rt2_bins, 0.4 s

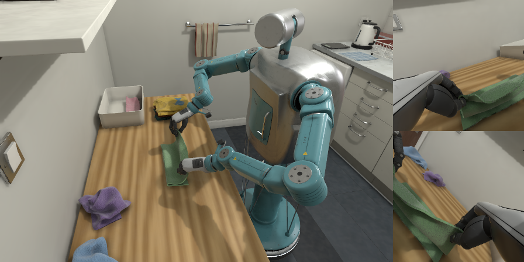R 500 -120 95, 24 4 -97, 96 14 25, 0, tips 15 38 125, 21 47 125, 5 48 125. L 500 124 76, 18 -51 -84, -98 1 -22, 0, tips 19 -47 121, 21 -58 125, 5 -51 122. Base. Camera 625 849 772, -19 -81 -56, -97 22 0

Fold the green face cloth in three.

0 120 128 119 126 134 128 255 128 128 128 128 128 128 128 128 128 120 128 119 129 134 123 255 128 128 128 128 128 128 128 128 128 128 128 128
